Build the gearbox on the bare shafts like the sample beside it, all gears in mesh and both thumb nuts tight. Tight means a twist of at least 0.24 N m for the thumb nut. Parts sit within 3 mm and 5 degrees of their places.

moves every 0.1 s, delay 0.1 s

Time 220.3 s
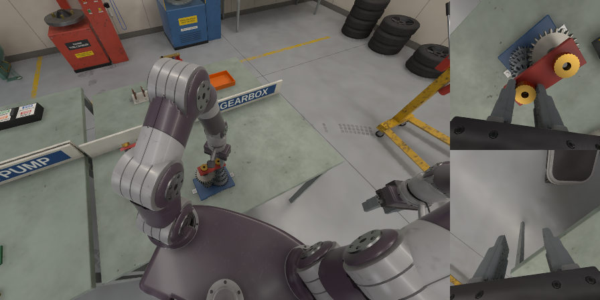C556 R626644288501600500401501510054e583538261 L494665343501600501412500548030e482546313

L500499498500556500500
L500499498500556500500
L500499498500556500500
L500499498500556500500
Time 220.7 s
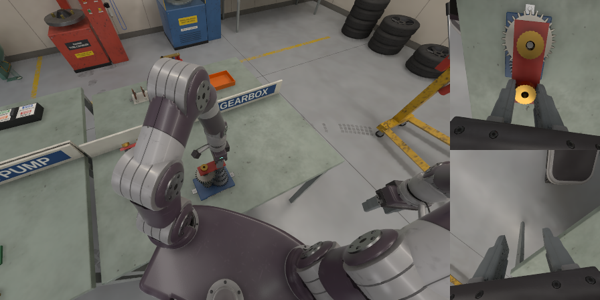C556 R626644288501600500401501510054e583538261 L494665343501600500474500597030e482546313

L500499498500556500500
L500499498500556500500
L500499498500557500500
L500499498500557500500
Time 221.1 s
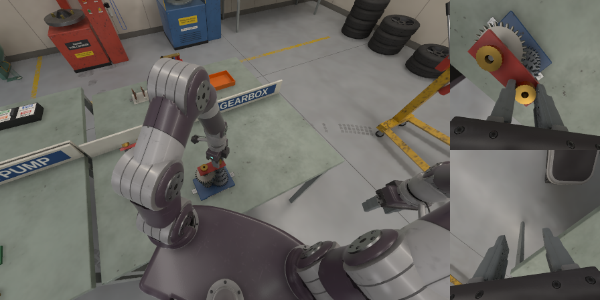C556 R626644288501600500401501510054e583538261 L494665343501600500552499585030e482546313

L500499498500555500500
L500499498500547500500
L500499498500540500500
L500499498500537500500
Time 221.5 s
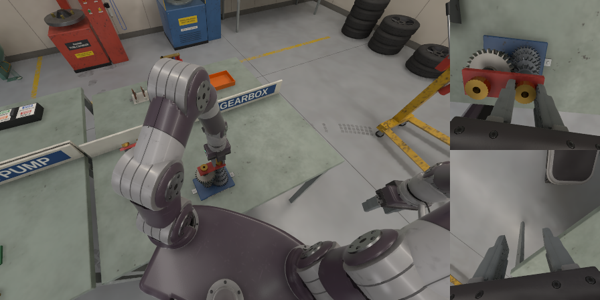C556 R626644288501600500401501510054e582538261 L494665343501600500595499530032e482546313

L499499499500534500500
L499499500500522500500
L500499500500509500500
hold
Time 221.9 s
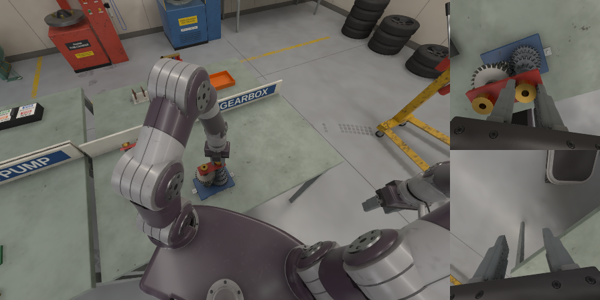C556 R626644288501600500401501510054e583538261 L494665343500600500600500492031e482546313

hold
L500499500501501500518
hold
L499500499500500500500
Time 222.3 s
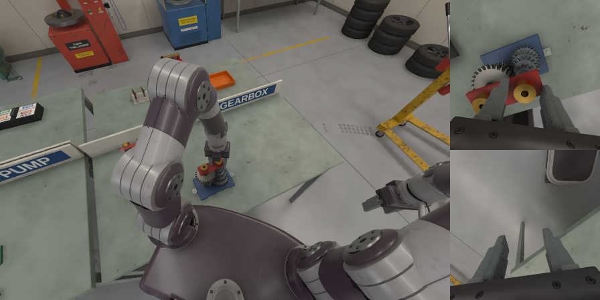C556 R626644288501600500401501510054e583538261 L495665343500600501600500491049e482546313

hold
L499494499500498500500
L499485499500495500500
L500473497500491500500
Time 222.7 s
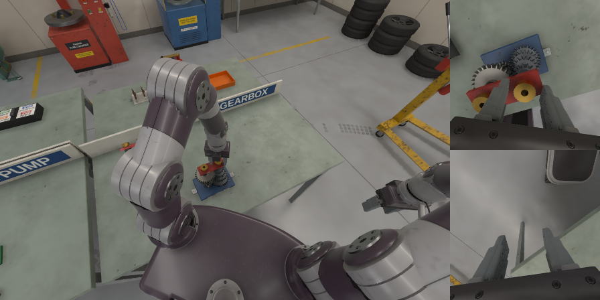C556 R626644288501600500401501510054e583538261 L494664343500600500600500493049e482546313

L502463492500486500500
L504458488500484500500
L505460485500485500500
L505465485500487500500
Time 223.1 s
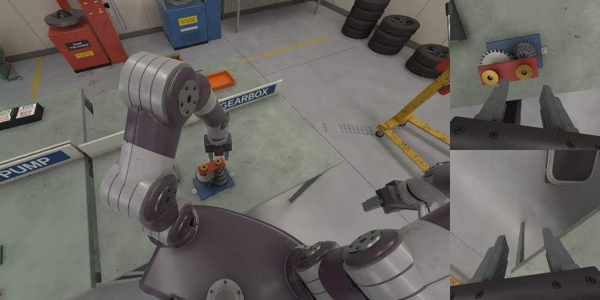C556 R626644288501600500401501510054e582538261 L496649340501600501599499513049e479538302

L504472486499489500500
L502481491499492500500
hold
hold
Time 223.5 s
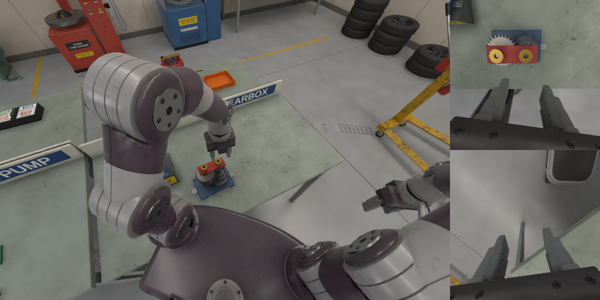C556 R626644288501600500401501510054e583538261 L497639335501600501597499526049e475533292

L500500499
hold
hold
hold
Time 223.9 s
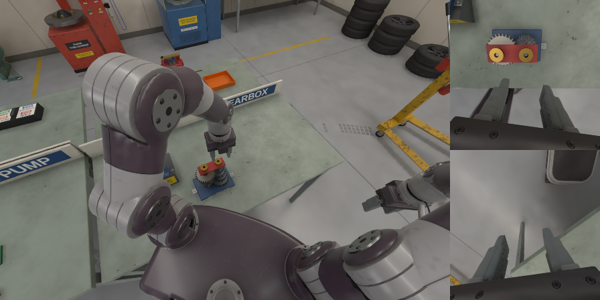C556 R626644288501600500401501510054e583538261 L498639335500600500597499526049e475533291

hold
hold
hold
hold
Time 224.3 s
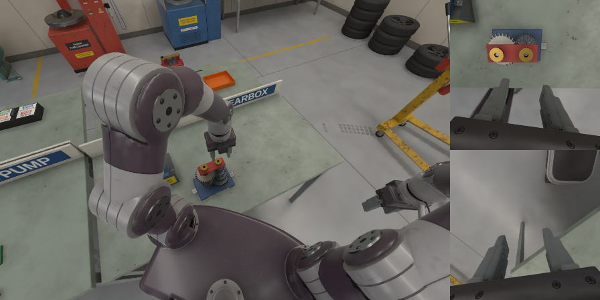C556 R626644288501600500401501510054e583538261 L498639335500600500597499526049e475533292

hold
hold
hold
hold
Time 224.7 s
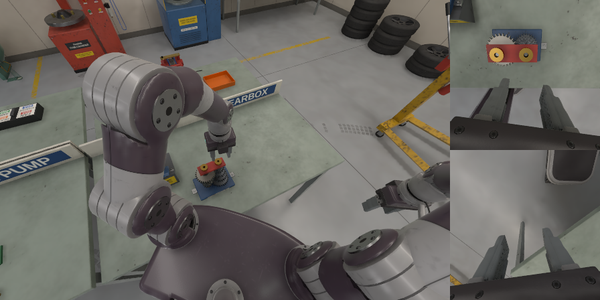C556 R626644288501600500401501510054e583538261 L498639335500600500597499526049e475533292

done
